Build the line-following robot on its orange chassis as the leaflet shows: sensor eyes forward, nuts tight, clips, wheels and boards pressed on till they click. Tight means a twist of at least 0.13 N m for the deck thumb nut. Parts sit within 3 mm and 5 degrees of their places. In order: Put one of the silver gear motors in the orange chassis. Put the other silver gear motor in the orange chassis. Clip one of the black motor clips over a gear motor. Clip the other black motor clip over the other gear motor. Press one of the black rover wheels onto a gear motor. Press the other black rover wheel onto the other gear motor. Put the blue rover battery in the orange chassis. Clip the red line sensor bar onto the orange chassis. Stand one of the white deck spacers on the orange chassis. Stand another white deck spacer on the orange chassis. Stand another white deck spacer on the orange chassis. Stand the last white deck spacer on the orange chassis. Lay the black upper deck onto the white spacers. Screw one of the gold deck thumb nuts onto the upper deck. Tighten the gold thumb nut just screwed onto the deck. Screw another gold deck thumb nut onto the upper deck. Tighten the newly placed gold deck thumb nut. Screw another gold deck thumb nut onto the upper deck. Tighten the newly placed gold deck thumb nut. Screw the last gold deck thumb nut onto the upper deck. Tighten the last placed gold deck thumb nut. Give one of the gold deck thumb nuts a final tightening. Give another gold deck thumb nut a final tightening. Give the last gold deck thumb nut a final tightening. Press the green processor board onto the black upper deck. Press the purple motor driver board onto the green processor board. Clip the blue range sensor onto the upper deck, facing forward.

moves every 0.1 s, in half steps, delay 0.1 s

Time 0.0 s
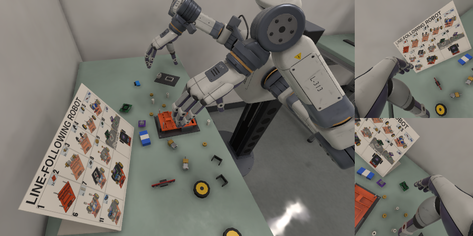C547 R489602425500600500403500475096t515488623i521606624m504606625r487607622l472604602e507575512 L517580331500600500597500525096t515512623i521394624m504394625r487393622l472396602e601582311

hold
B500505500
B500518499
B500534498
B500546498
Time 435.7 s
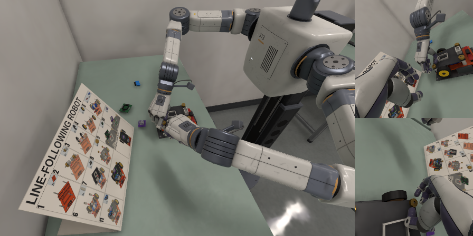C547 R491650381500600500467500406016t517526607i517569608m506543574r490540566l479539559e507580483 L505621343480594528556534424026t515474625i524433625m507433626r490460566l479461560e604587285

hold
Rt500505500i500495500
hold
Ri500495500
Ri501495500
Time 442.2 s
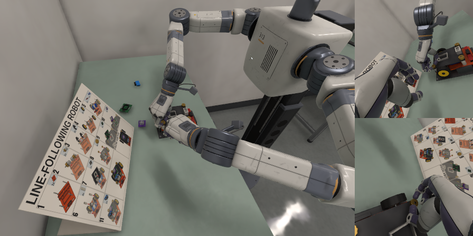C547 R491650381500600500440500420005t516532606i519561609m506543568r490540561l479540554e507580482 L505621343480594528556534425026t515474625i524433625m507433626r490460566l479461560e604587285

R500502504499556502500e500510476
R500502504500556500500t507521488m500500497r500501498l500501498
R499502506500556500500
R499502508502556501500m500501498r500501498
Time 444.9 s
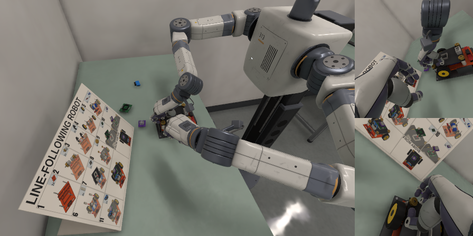C547 R491650382500600500401500488016t517525607i517569608m506543574r490541565l479540559e508586467 L505621344480594528556534424026t515474625i524433625m507433626r490460566l479461560e604587285

R488468543500458500500
R485474554500438500500e498468608
R483484563501424498500e506470619
R481490562501420498500e514474611
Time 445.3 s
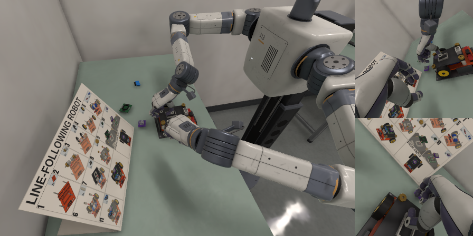C547 R489645389500600500408500461016t517525607i517569608m506543574r490540566l478539559e507581481 L505621343480594528556534425026t515474625i524433625m507433626r490460566l479461560e604587285

R483498558498428499500e519482596
R486510551498446499500e518490574
R490512537498468499500
hold
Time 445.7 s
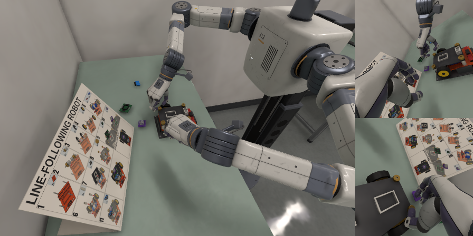C547 R486645401500600500437500422016t517525607i517569608m506543574r490540566l478539559e510577501 L505621344480594528556534424026t515474625i524433625m507433626r490460566l479461560e604587285

R498502504500496500500
hold
hold
R500510500
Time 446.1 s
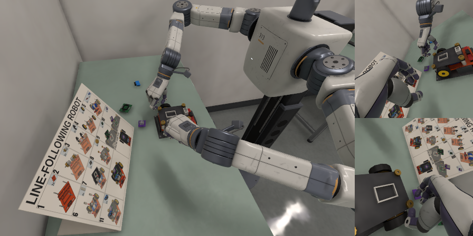C547 R485646403500600500442500418016t517525607i517569608m506543574r490540566l478539559e511577503 L505621343480594528556534425026t515474625i524433625m507433626r490460566l479461560e604587285

R500518500
R500522500
R498518499
R500512500
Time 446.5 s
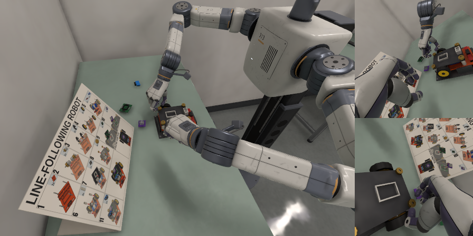C547 R485649403500600500442500418016t517525607i517569608m506543574r490540566l478539559e511579503 L505621343480594528556534424026t515474625i524433625m507433626r490460566l479461560e604587285

R500506500
hold
R500502500
hold
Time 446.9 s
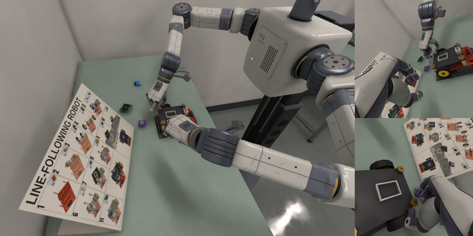C547 R485650403500600500442500419016t517525606i517569608m506543574r490540566l478539559e511580503 L505621343480594528556534424026t515474625i524433625m507433626r490460566l479461560e604587285

hold
Rt501505500i501495500
hold
Ri501495500
Rt500502500i500495500
Ri500495500
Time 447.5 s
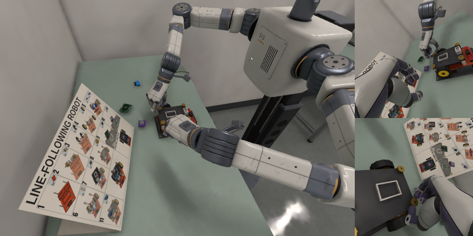C547 R485651403500600500442500419008t518530607i518563608m506543574r490540566l478539559e511580503 L505621343480594528556534424026t515474625i524433625m507433626r490460566l479461560e604587285

Rt500502500i500498500
Ri500501500
Rt501506497i502492496m500500499r500500499l501500499
Rt501514492i503484491m500500497r500500497l501500497
Rt502520488i504479486
R500500500500504500500t502519489m500500497r500500497l501500497
R502500501500520500500t502521488i504478486m500500497r500500497l501500498
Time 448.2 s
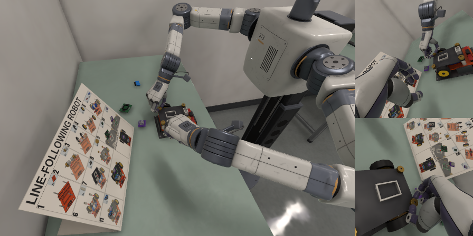C547 R485651403500600500442500419005t518532606i518561608m506543571r490540563l479539557e511580503 L505621343480594528556534424026t515474625i524433625m507433626r490460566l479461560e604587285

R502500501500540500500m500500497l500500498
R501500503500550500500t503520488m500500497r500500497l500500498e496512481
R501500503500552500500m500500497l500500498
R501500503500552500500m500500497r500501497l500501498
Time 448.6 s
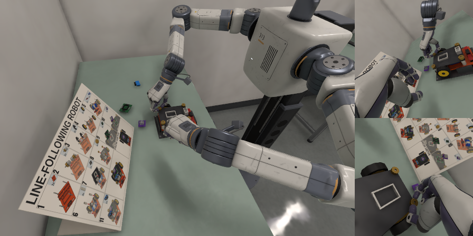C547 R485650403500600500425500434005t517533606i519561608m506543568r491540560l479539554e510582501 L505621343480594528556534425026t515474625i524433625m507433626r490460566l479461560e604587285

R503500503500552500500
R503500503500552500500m500501498l500501499
R503502503503554499500m500501498r499501499l500501499e492508459
R503502503503554499500
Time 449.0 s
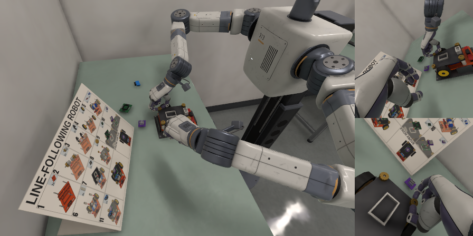C547 R485650403500600499406499466005t516533607i519562609m506544565r491541558l479540552e509585495 L505621343480594528556534425026t515474625i524433625m507433626r490460566l479461560e604587285

R503502503503552499500
R505502504500552500500m500501499r500501499l500501499
R505502504500550500500e497508457
R504502506501534498500
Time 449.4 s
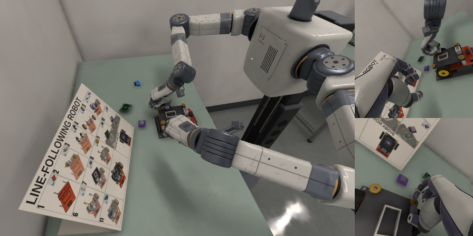C547 R486650403499600500400499502006t515532607i519562609m506545563r490542557l478541551e508588486 L505621343480594528556534425026t515474625i524433625m507433626r490460566l479461560e604587285

hold
Rt508521488r500501499
hold
hold
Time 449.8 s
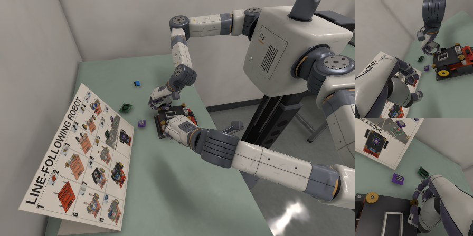C547 R486650403500600500401500516006t514532607i519562609m506545562r490542556l478542551e508588482 L505621343480594528556534425026t515474625i524433625m507433626r490460566l479461560e604587285

R504500506t504511494i501488493
Rt499500500i500499500r500499500
Rt500498500i500502500
Rt500495501i500504500
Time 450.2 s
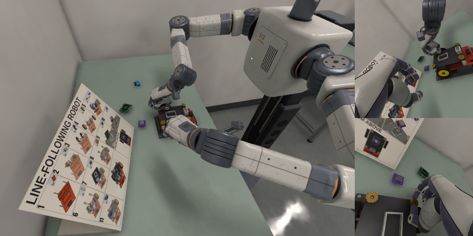C547 R486650403500600500401500516006t514532607i520562609m506545562r490543556l478542551e508588482 L505621343480594528556534425026t515474625i524433625m507433626r490460566l479461560e604587285

Rt500492501i499508499m500499503r500499502l500499501
Rt502494501m500499506r500499504l501497503
Rt503498499i498504499r500499507l500499504
Ri498500500m500500506l500499503
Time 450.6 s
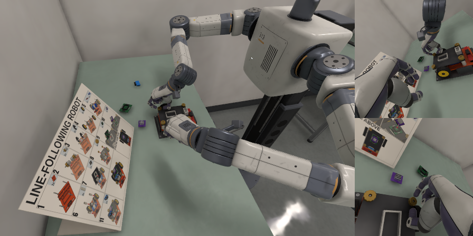C547 R486650404500600500401500517017t514525608i519569608m506544565r490541558l478541552e508588482 L505621344480594528556534424026t515474625i524433625m507433626r490460566l479461560e604587285

Ri499499500m500500506r500499504l500501504
Rm500499505r500500502l501499504
R498500499500478500500r500500502l501499504
R498502499500436500500r500500502
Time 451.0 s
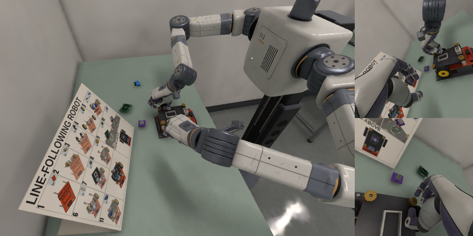C547 R486650404500600500401500516016t517525606i517569608m506544573r490540564l478540557e508588482 L505621344480594528556534424026t515474625i524433625m507433626r490460566l479461560e604587285

R497502501500406500500e508478580
R497500501500394500500
R498498499498404499500
R499498497498424499500e509478543
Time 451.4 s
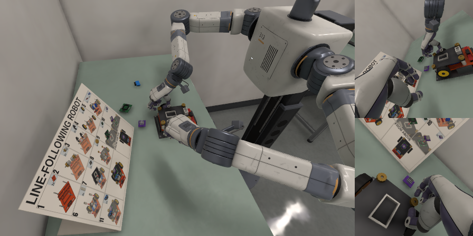C547 R485651404500600501408501460016t517526606i517569608m506543574r490540565l479539559e509584495 L505621344480594528556534424026t515474625i524433625m507433626r490460566l479461560e604587285

R496498498497450501500
Rt500499500
R499500502498494499500
hold
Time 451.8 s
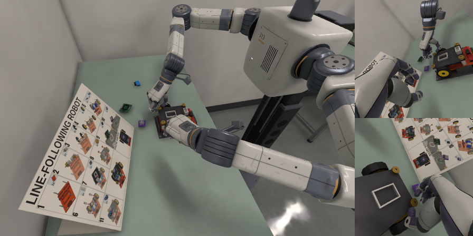C547 R485650403500600500430500429016t517526606i517569608m506543574r490540565l479539559e511581502 L505621343480594528556534425026t515474625i524433625m507433626r490460566l479461560e604587285

hold
Rt500504501i500494500
Rt500504500
Rt500504500i500494499
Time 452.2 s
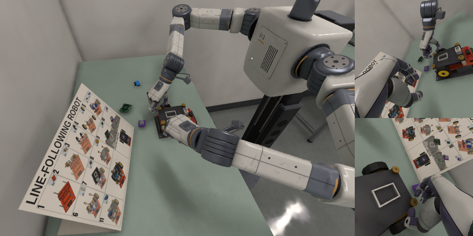C547 R485650404500600500430500429015t517526606i517568608m506543574r490540565l479539559e511581502 L505621343480594528556534424026t515474625i524433625m507433626r490460566l479461560e604587285

Ri501494500
Rt500502500i501495500
Rt500502500i500500499
Rt500503500i500501499
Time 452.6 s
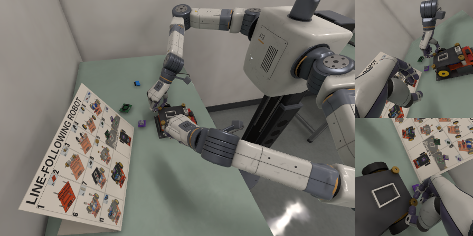C547 R485650403500600500430500429007t517530606i518561609m506543574r490540565l479539559e511581502 L505621343480594528556534424026t515474625i524433625m507433626r490460566l479461560e604587285

Rt501503498i501494497
Rt502510494i503485493m500500498r500501498l500501498
Rt502516491i504480489m500500497r500500497l501500497
R503502499500504500500t502518490i504479487m500500497l501500497
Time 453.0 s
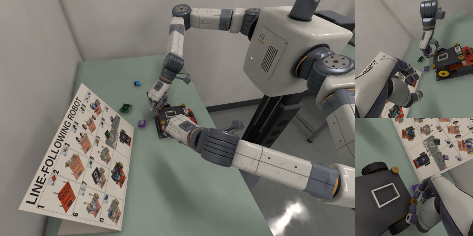C547 R485650404500600500430500429006t518532606i519561608m506543573r490540564l479539558e511581502 L505621343480594528556534424026t515474625i524433625m507433626r490460566l479461560e604587285

R504502500500522500500t502520489i504479486m500500497r500500497l501500498
R504502502500540500500m500500497r500500497l500500498
R503502503500552500500i505478485m500500497l500500498e493510471
R501504503502556501500m500500497r499500497l500500498
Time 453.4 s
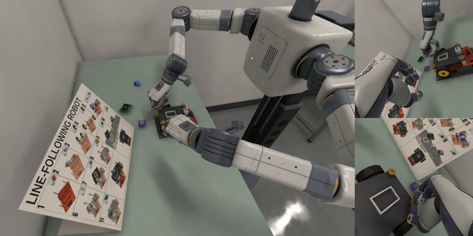C547 R485650403500600499418500443005t515532606i518562609m507543569r491540561l479539555e510583500 L505621343480594528556534425026t515474625i524433625m507433626r490460566l479461560e604587285

R503504503502554501500
R502504505500554500500m500500497r500501497l500501498
R503504503501556498500
R504502502501556498500e494514449
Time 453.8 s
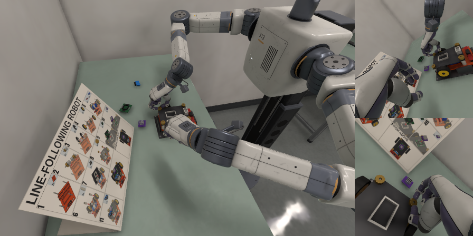C547 R485650404500600499403500477005t513533606i518561608m507543565r490540558l479540553e509585493 L505621343480594528556534424026t515474625i524433625m507433626r490460566l479461560e604587285

R506502501502556501500i504479486m500501498r499501499l500501499
R506504501502552501500
R506504501500534500500t509519488m500501499r499501499l500501499
hold
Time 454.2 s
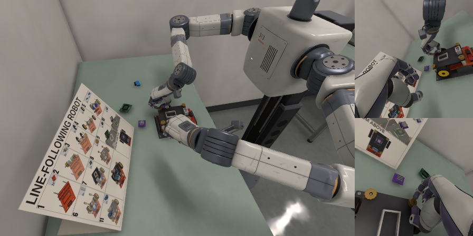C547 R485650404500600500401500513004t511533606i519561608m507544563r490541557l478541552e508588484 L505621344480594528556534424026t515474625i524433625m507433626r490460566l479461560e604587285

hold
Rt510519488r500502499
hold
Rt504510495i502488494r500501500
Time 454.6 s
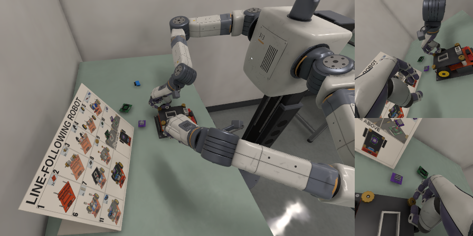C547 R486650404500600500401500516004t514533606i518561608m507544563r490543556l478542551e508589483 L505621344480594528556534424026t515474625i524433625m507433626r490460566l479461560e604587285

Rt498500500i501500500r500499500
Rt498498500i500502500
Rt498495501i499504500r500499500
R501502498t500491500i499508499m500499503r500499502l500499501
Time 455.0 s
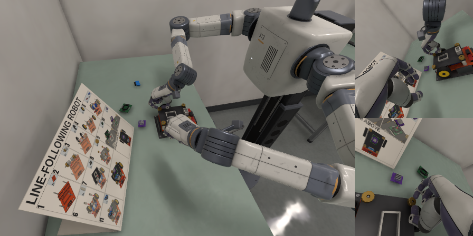C547 R486650404500600500401500516006t512532606i519562609m507544563r490542556l478542551e508589483 L505621344480594528556534424026t515474625i524433625m507433626r490460566l479461560e604587285

Rt503494500i499508499m500500506r500498506l501497503
Rt504497500i499505500m500499507r500500505l501498505
Ri499500500m500500506r500499503l500499503
Rt502500500m500500505r500500502l500500502
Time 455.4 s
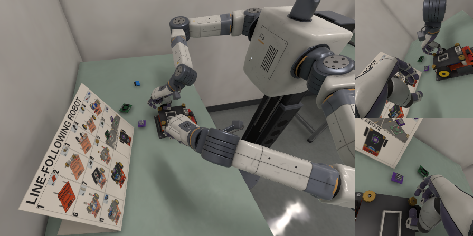C547 R486651404500600500401500516017t515525606i517570608m507543570r490541561l479539555e508589483 L505621343480594528556534424026t515474625i524433625m507433626r490460566l479461560e604587285

Rr500500502l500500502
Rt501500500m500500502r500500502
Rr500500502l501500502
Rr500500502l501500502
R500500500500494500500r500500502
R499500497500458500500r500500502l500500502e501484533
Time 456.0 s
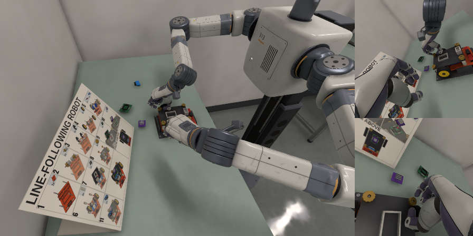C547 R486650404500600500401500516016t517525606i517569608m507544574r490540564l479539558e508589483 L505621343480594528556534424026t515474625i524433625m507433626r490460566l479461560e604587285

R497500497500418500500l500500501
R498500499500398500500e509470583
R499500502500396500500
R498498499498412499500
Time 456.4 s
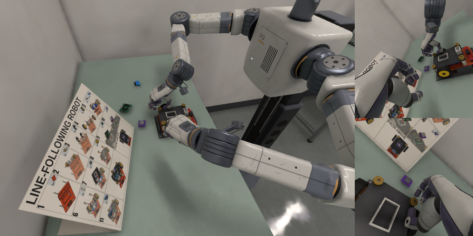C547 R486651403500600501405500470016t517525606i517569608m507544574r490540566l479539560e509585493 L505621343480594528556534425026t515474625i524433625m507433626r490460566l479461560e604587285

R499498497498438499500
R498500499498466499500
hold
hold
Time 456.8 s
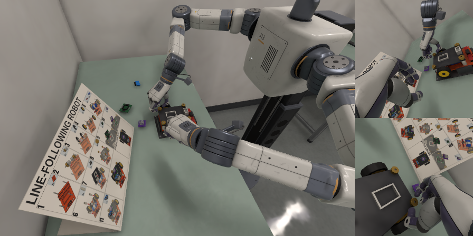C547 R486650403500600500429500430016t517526606i517569608m507544574r490540566l479539560e510582501 L505621343480594528556534425026t515474625i524433625m507433626r490460566l479461560e604587285

hold
hold
Rt500505500i500495500
Ri501495500
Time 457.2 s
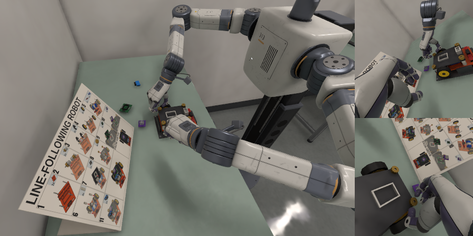C547 R485650403500600500429500429015t517526606i517569608m507544574r490540566l479539560e511582502 L505621343480594528556534424026t515474625i524433625m507433626r490460566l479461560e604587285

Ri501495500
Ri501495500
Ri500499500
Rt501501500i500501500
Rt501503500
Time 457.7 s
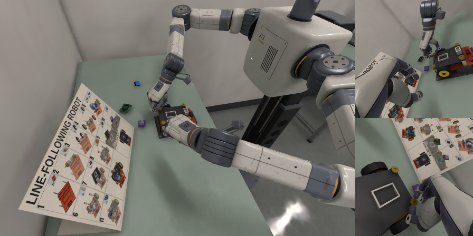C547 R485650403500600500429500429008t517531606i518564608m507544574r490540566l479539560e511582502 L505621343480594528556534424026t515474625i524433625m507433626r490460566l479461560e604587285

Rt500504500
hold
Rt500506496i501492496m500500499r500500499l500500499
Rt502513492i503484491m500500497r500500497l501500497
Rt503520488i504479487
R500500500500510500500i504480488m500500497r500500497l501501497
R502500501500530500500m500500497r500500497l501500497e497504488
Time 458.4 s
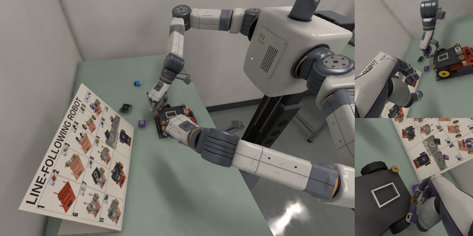C547 R485650403500600500429500429005t518534606i519563608m507544571r490540564l479539557e511582502 L505621343480594528556534424026t515474625i524433625m507433626r490460566l479461560e604587285

R502502501500548500500t503520488m500500497
R500502500500554500500i505479487m500500497r500500497l500500498
R500502500502554501500
R500502500502554501500t507520487m500500497r500501497l500501498e492512459
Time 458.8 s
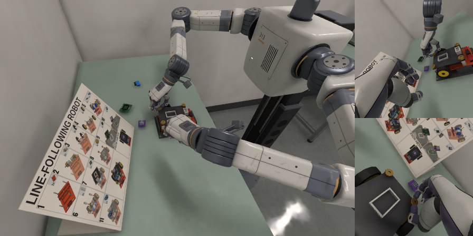C547 R486650403500600499413500451005t514534606i518563608m507544568r490540561l479539554e510584498 L505621343480594528556534424026t515474625i524433625m507433626r490460566l479461560e604587285

R502502501500554500500
R503502499500554500500t508521487i504481488m500500497r500501498l500501498
R503502499502554501500e494510449
R504502502502554501500m500501498r499501498l500501499
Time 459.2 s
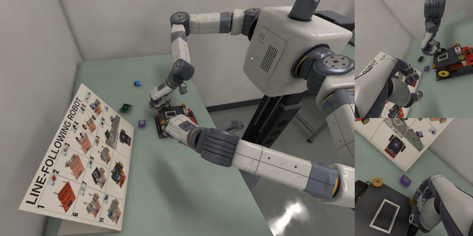C547 R486650404500600499401500487004t512534606i518562608m507544565r490541558l479540552e508587490 L505621343480594528556534424026t515474625i524433625m507433626r490460566l479461560e604587285

R504502502500544500500
R504502502501524498500
hold
hold
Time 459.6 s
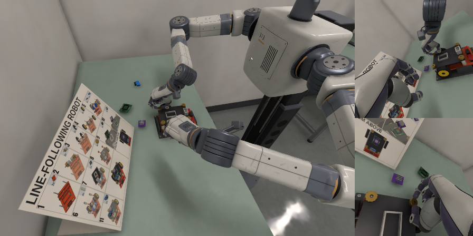C547 R486650403499600500401500516004t511534606i519562608m507545563r490542556l478541551e508589482 L505621343480594528556534425026t515474625i524433625m507433626r490460566l479461560e604587285

Rt511521486r500501499l500501500
Rt509516490i501485491
Rt503506497i500494497r500501500l501500500
Rt500499500i501501500r500499500l500499500
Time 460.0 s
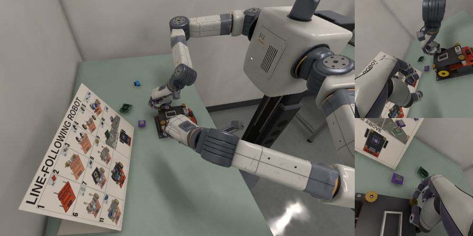C547 R486650403500600500401500516005t511534606i518562608m507545563r490543556l478542551e508589482 L505621343480594528556534424026t515474625i524433625m507433626r490460566l479461560e604587285

R502502501t498497500i501503500
Rt498494500i500505500
Rt501492502i499506500m500499505r500500503l501499504
Rt504494501i499504500m500498507r500499504l501499503
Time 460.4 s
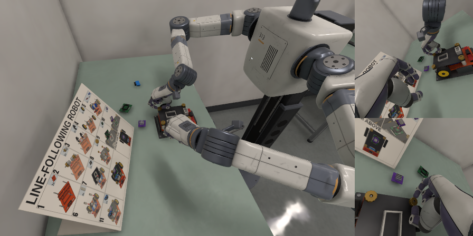C547 R486650404500600500401500516009t511531606i519565608m507545563r490542556l478541551e508589482 L505621344480594528556534424026t515474625i524433625m507433626r490460566l479461560e604587285

Rt505497500i499501500m500498508r500499507l500500505
Rm500500506l500499504
Rm500501504r500500504l500500503
Rt501500500m500501503r500500502
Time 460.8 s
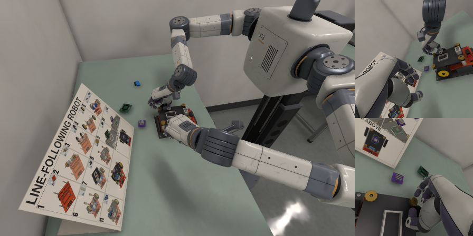C547 R486650404500600500401500516015t516526606i517569608m507542571r490540563l478540556e508589482 L505621343480594528556534424026t515474625i524433625m507433626r490460566l479461560e604587285

Rr500500502l501500502
Rr500500502l501499502
hold
R504488502500498500500
R510466502500490500500
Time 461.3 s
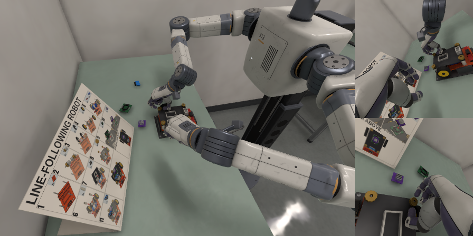C547 R486650404500600500401500516015t517526606i517569608m507543574r490540566l479539559e508589482 L505621343480594528556534424026t515474625i524433625m507433626r490460566l479461560e604587285

R525456507500472500500e499470532
R543466511500448500500e502468554
R553484513500432500500e507476567
R552494512500426500500e512484571
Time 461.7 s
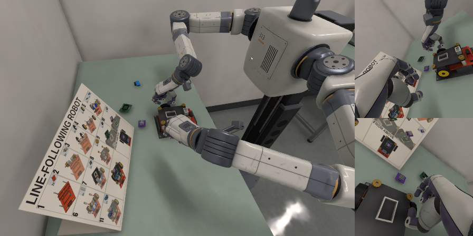C547 R492643405500600500400500490015t517526606i517569608m507543574r490540566l479539559e508584488 L505621343480594528556534425026t515474625i524433625m507433626r490460566l479461560e604587285

R550498511499424497500e517488571
R548500510499424497500e518484572
R550502511498426499500
R552502512498424499500
